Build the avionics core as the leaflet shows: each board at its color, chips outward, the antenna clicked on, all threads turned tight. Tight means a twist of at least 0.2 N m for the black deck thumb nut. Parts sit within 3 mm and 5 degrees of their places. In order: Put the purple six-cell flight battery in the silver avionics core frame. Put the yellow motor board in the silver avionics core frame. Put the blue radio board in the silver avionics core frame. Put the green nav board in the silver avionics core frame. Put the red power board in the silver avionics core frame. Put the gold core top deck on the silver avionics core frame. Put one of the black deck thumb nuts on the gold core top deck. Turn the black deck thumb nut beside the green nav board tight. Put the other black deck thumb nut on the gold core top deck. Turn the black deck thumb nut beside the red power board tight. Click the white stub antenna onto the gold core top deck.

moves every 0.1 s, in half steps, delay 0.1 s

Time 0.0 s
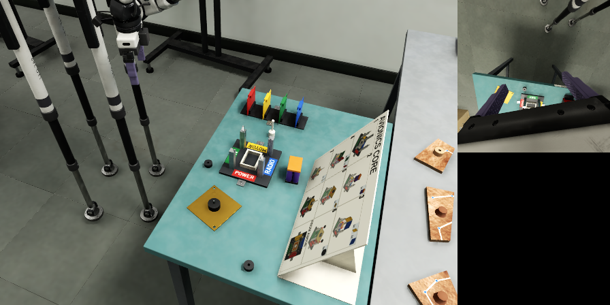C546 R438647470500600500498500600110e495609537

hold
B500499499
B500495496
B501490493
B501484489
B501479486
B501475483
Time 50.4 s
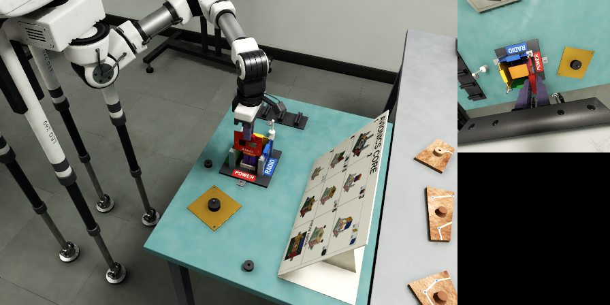C546 R516679436500600500463500407011e479615519

hold
R498504501
R500506500
R500508500
R500508500
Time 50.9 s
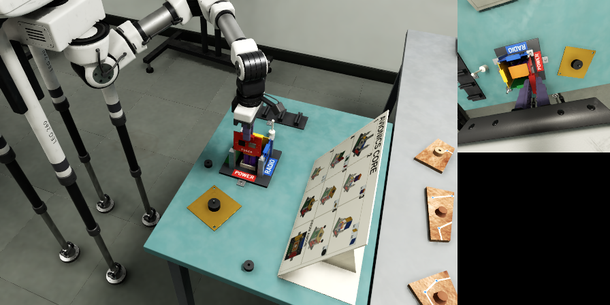C546 R516680437500600500463500407011e479616520

R500508500
R500510500
R500510500
R500508500500500500500
hold
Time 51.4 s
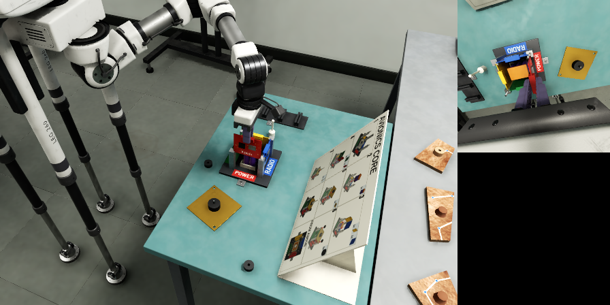C546 R516683437500600499463499407011e480617520

hold
hold
R500508500
R500518500
R500534500
R500544500
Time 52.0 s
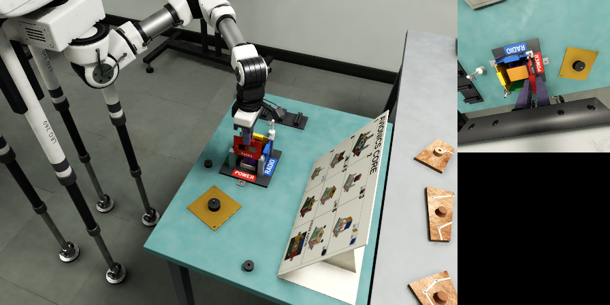C546 R516686437500600499463499407011e480618520

R498550501
R500552500
R500544500
R500536500
R500524500
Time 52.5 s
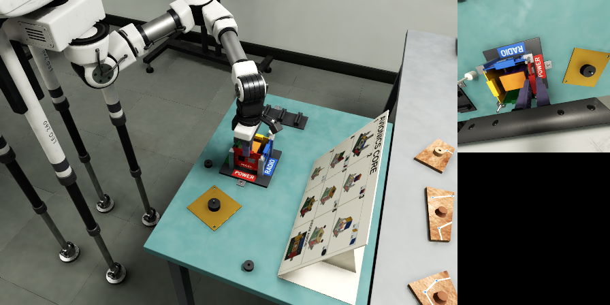C546 R515698437500600499463499407011e482624520

R500514500
hold
hold
R500502500500500500540
R500502500500500500540
R500502500500500500540
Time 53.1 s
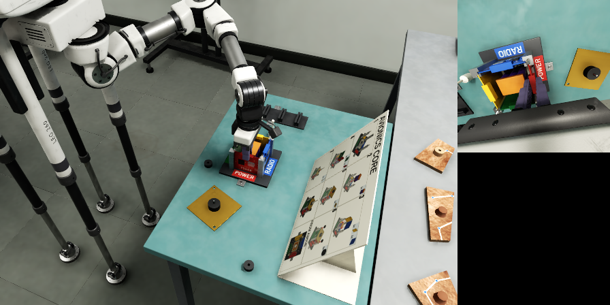C546 R515701437500600499463499407011e482625520

R500502500500500500540
R500500500500500500529
hold
hold
hold
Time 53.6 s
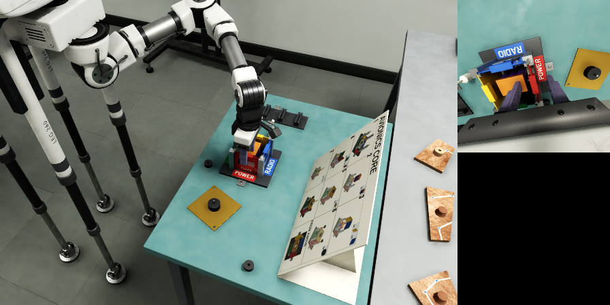C546 R515701437500600499463499407053e482625520

hold
hold
R500498500
R500484500
R499468498
R490452488500492500500
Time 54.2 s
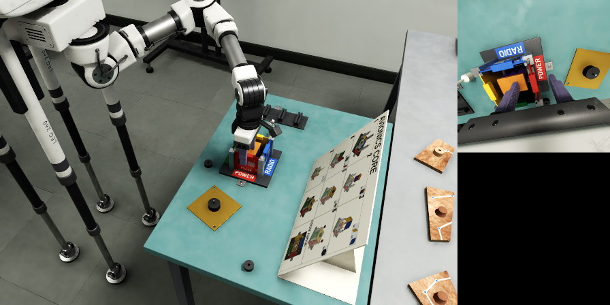C546 R515698437500600499463499407060e482623520

R477446472500484500500
R458462447500472500500
R443484425500460500500
R433504410500452500500e529486429
R427520407501448502500e533494418
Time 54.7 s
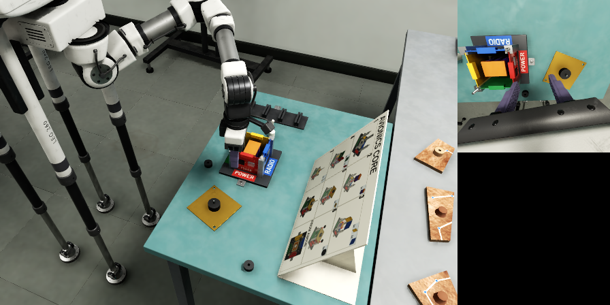C546 R504690421501600499491500400060e486616509

R434550415501452502500e533508415
R444572427500460500500e531524422
R462574451500472500500e523530444
R479560475500484500500
R492538491
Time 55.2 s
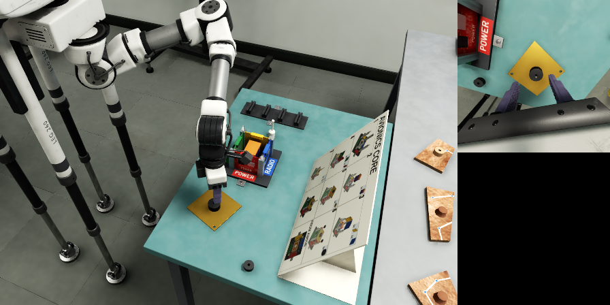C546 R491706405500600501522501403060e493621491

R497520497
R500508500
R501504502
hold
hold
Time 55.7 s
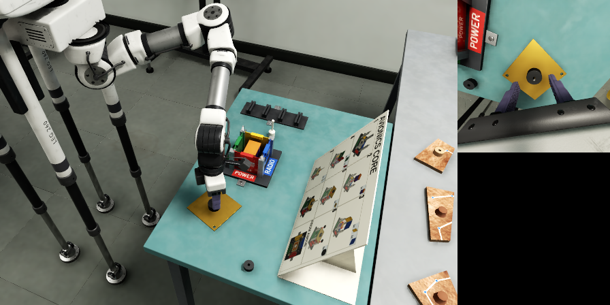C546 R491709405500600500523500403060e493623491

hold
R499508498
R497516500
R499532498
R499542498
R500536500
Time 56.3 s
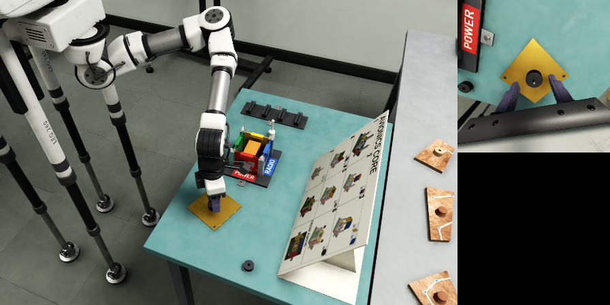C546 R491715404500600500523500403060e494626489

R500522500
R500514500
R500508500
hold
R500500500
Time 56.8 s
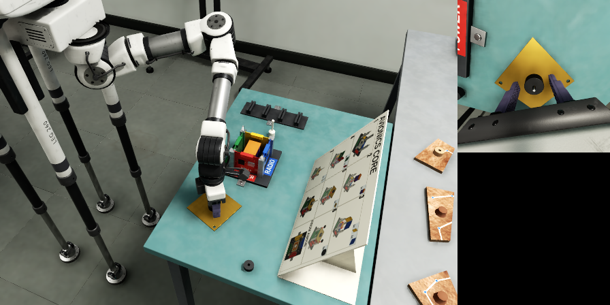C546 R491719405500600500523500403060e495628489

hold
hold
R500500500500500500460
R500500500500500500460
R500500500500500500460
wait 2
R500500500500500500460
R500500500500500500464
hold
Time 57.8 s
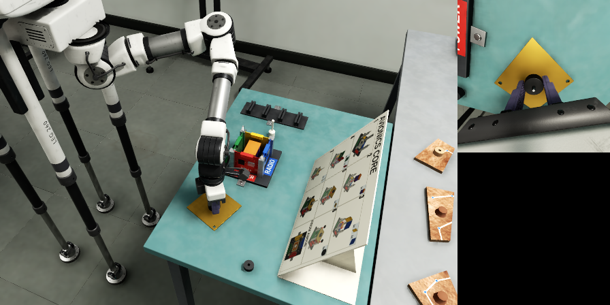C546 R491719405500600500523500403035e495628489

R500492500
R500480500
R500456500
R501430502
R509410514500496500500
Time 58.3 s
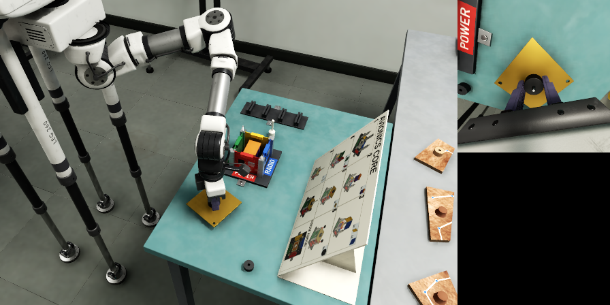C546 R491710405500600500523500403035e493623490

R521402532500492500500
R538408554500486500500
R553420576500482500500e471492584
R562442589500478500500e471512590
R566468594501476502500e469510581
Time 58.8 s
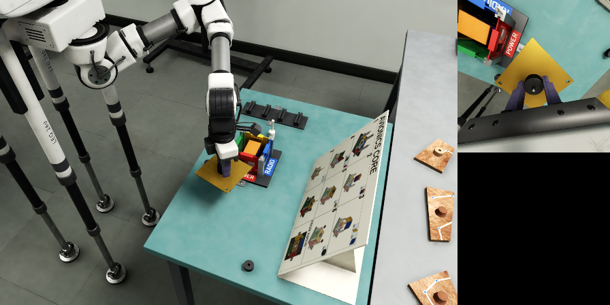C546 R502688420501600500536499407035e486616509

R566488594501476502500
R566496594500476500500
R559500586500478500500
R550500573502482499500
R534504550502486499500
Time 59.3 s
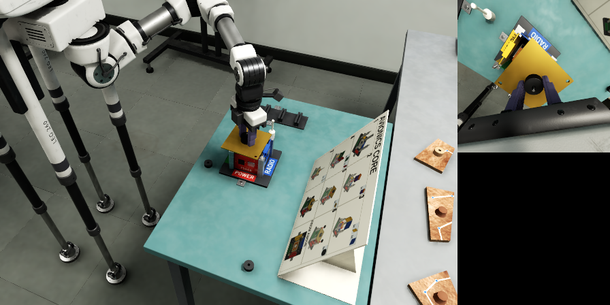C546 R517686444500600500554500416035e477617524

R519510529
R507514512
R503514503
R502510499
hold
